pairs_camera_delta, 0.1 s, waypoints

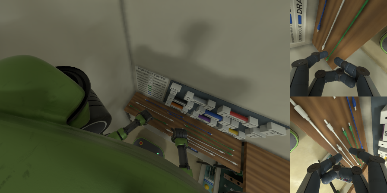R 320 360 864, 57 25 78, 69 -66 -30, 0, tips 0 0 141, 12 33 146, -12 -21 98. L -26 192 960, -16 -11 98, 1 99 11, 0, tips 0 -3 139, 12 -34 146, -12 21 98. Base. Camera 1795, 0 -49 -87

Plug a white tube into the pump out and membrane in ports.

R: position x=-20 y=-42 z=+52 rotation rx=+0.1 ry=-0.1 rz=+0.0 thumb thumb_x=+0 thumb_y=+1 thumb_z=+0 index index_x=+0 index_y=+0 index_z=+0 middle middle_x=+0 middle_y=-1 middle_z=+0 | L: position x=-15 y=-38 z=+50 rotation rx=-0.2 ry=+0.2 rz=+0.0 thumb thumb_x=+0 thumb_y=-1 thumb_z=-1 index index_x=+0 index_y=+0 index_z=+0 middle middle_x=+0 middle_y=+1 middle_z=+0 | base forward=+0 left=+0 turn_left=+0.0
